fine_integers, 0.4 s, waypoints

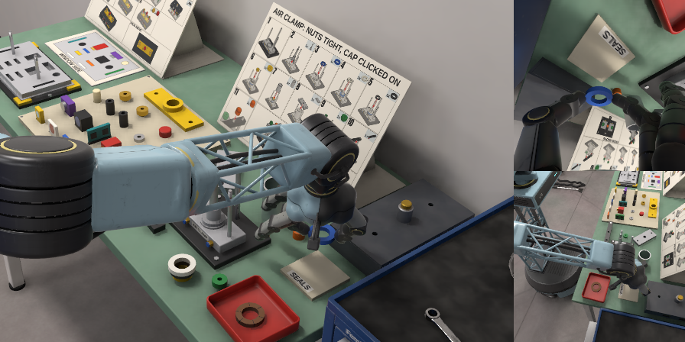R 741 -364 75, 32 26 -91, -63 77 0, 44, tips 0 -36 176, 30 106 170, 0 31 178, -30 107 170. Base. Camera -7 -1116 981, 50 63 -60, 80 -60 4
74122,-36403,7479,-9219,25758,1922,4370,0,-3559,17560,3034,10625,17035,0,3141,17773,-3035,10682,16992,0,0,0

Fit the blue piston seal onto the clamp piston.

73032,-34871,15399,-4733,26838,1008,2896,0,-2701,17377,3034,9723,17505,0,1961,17492,-3034,9782,17559,-16,-6,1
